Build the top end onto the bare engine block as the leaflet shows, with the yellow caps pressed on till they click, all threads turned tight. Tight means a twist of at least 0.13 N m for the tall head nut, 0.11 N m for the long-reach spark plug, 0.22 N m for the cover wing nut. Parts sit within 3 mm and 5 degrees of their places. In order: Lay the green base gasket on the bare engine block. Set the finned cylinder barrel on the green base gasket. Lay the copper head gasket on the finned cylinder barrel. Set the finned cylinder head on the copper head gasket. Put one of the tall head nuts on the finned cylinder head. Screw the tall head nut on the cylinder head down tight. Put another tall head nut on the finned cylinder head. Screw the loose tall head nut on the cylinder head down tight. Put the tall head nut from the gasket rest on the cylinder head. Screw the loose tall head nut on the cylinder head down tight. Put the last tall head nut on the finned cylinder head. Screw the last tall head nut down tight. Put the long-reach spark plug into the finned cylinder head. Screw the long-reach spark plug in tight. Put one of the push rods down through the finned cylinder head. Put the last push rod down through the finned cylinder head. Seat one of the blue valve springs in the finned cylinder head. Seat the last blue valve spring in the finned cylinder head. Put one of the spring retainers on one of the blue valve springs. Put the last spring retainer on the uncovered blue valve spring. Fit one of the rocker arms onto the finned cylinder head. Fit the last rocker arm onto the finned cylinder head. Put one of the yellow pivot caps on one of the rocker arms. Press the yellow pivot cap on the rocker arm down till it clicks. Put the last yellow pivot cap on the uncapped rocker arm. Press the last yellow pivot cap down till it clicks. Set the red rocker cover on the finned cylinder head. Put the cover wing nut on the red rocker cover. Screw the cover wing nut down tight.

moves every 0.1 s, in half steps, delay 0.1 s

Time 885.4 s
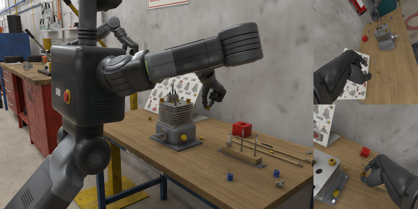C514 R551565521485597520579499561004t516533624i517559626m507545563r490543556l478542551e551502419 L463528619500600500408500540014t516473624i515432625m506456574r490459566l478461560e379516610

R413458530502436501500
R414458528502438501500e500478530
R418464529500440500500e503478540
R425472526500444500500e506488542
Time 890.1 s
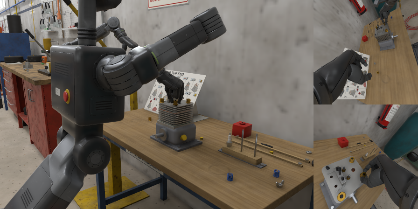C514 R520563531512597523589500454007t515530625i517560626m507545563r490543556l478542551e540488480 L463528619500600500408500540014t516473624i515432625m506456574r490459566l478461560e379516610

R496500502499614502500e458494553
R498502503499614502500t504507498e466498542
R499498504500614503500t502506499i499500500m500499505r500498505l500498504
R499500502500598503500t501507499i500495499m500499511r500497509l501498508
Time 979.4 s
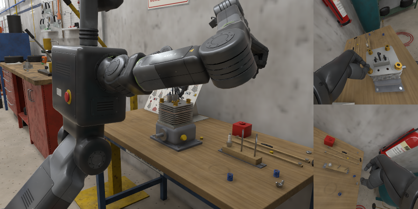C514 R575528471500600500593500538014t514527624i515568625m507543574r490540566l478539559e535508390 L526563562486597479420502560000t526444615i516446624m507455562r490457556l478458550e444544606

L489496502
hold
hold
L489492502i508537476
L489484502t494490493i506531483m500499498r500499498l500499498
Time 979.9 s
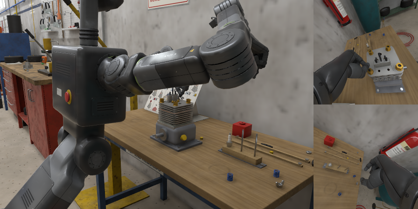C514 R575528471500600500593500538014t514527624i515568625m507543574r490540566l478539559e535508390 L526563562487597479420502560000t526442615i517446624m507455562r490457556l478459551e444544606

L489478502t493496497i504524489m500499497
L492480501t494503500i502515494m500500498
L497482500t495504501i501509497m500501500l500501500
L500488500t493514503i498497501m500504504r500502504l501503503
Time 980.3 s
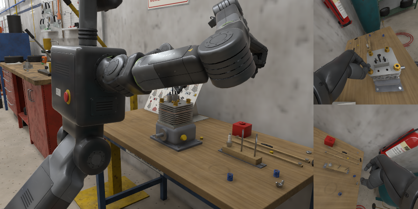C514 R575528471500600500593500538014t514527624i515568625m507543574r490540566l478539559e535508390 L525560562486597479420502560000t527447616i517451623m507454560r490456554l478458549e444542606

L497492498501490498500t492524505i496484504m500502511r500503508l501503508
L492496497504476498500t492526505i496480504m499501513l501502509
L490498500507466498500t492519504
L489498502508462496500t496508502m500499504r500500502
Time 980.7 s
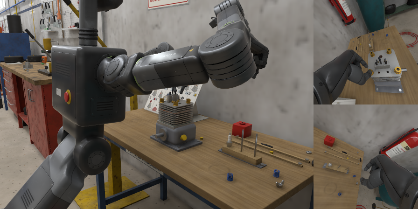C514 R575528471500600500593500538014t514527624i515568625m507543574r490540566l478539559e535508390 L525559562489597479414501551009t520470621i515435627m506457572r490459562l478461557e442542607

L490498500508462496500r500500502l500500502
L491498498508462499500t499500501r500500502
L493498500508462499500t499499501r500500502
L491498498508462499500t499499501r500500502
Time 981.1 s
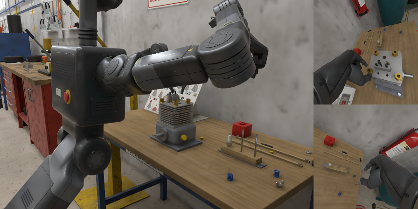C514 R575528471500600500593500538014t514527624i515568625m507543574r490540566l478539559e535508390 L524559562496598483404500527016t517475623i514431628m507456574r490459564l478461560e438540609

L493500500507470500500e496486505
L494500501
hold
hold
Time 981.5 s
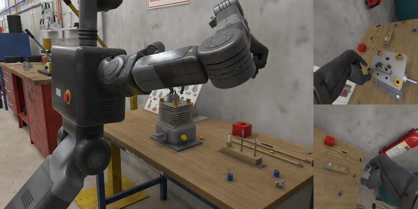C514 R575528471500600500593500538014t514527624i515568625m507543574r490540566l478539559e535508390 L523559562498599487401500510015t516474624i514431628m507456574r490459566l478461560e437538610

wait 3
L500508500498500499500
L504518498
L503524500
L500520500
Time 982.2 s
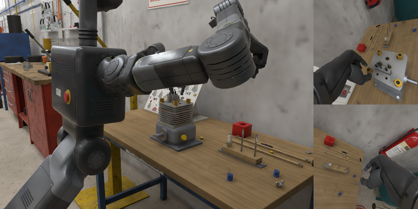C514 R575528471500600500593500538014t514527624i515568625m507543574r490540566l478539559e535508390 L524561561498599486401500510015t516474624i514431628m507456574r490459566l478461560e437539610

L497514500
Lt499499501
hold
hold
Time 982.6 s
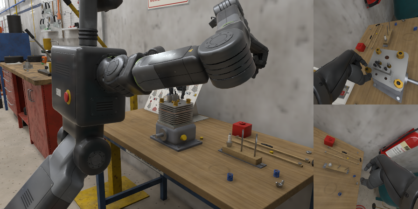C514 R575528471500600500593500538014t514527624i515568625m507543574r490540566l478539559e535508390 L524564561498599486401500511015t515474624i514431628m507456574r490459566l478461560e436541610

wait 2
Lt500498500i499506500
Lt500494500i501514499
Li501515498
Lt500495500
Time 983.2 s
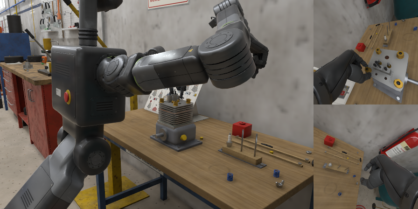C514 R575528471500600500593500538014t514527624i515568625m507543574r490540566l478539559e535508390 L524564561498599486401500511007t515470625i515438628m507456574r490459566l478461560e436541610

Lt500495499
Lt501489497i502518495m500500499r500500499l501500499
Lt502475490i505532487m500500497r500500497l501500497
Lt504465483i508543477
Lt504465483m500500497r500500497l501500497
Li508542477m500500497r500500497l501499497
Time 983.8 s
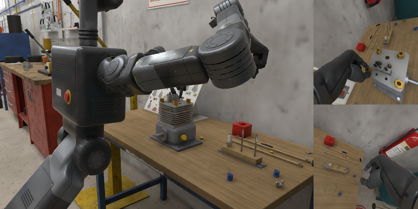C514 R575528471500600500593500538014t514527624i515568625m507543574r490540566l478539559e535508390 L524564561499599486401500510003t516467624i517442627m507456571r490459563l479461557e436541610

Li508543476m500500497
Lm500500497r500500497l500500498
Lm500500497r500500497l500500498
hold
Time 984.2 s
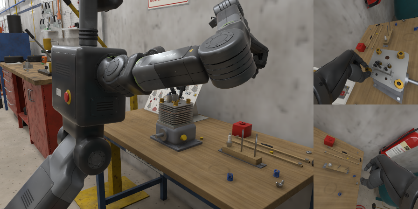C514 R575528471500600500593500538014t514527624i515568625m507543574r490540566l478539559e535508390 L524564561499599486401500510003t515466624i516441627m507456567r490460560l479461554e436541610

Lm500500497r500499498l500499498
hold
hold
L496498502500508500500m500499498r499499499l500499499
L496500502500518500500
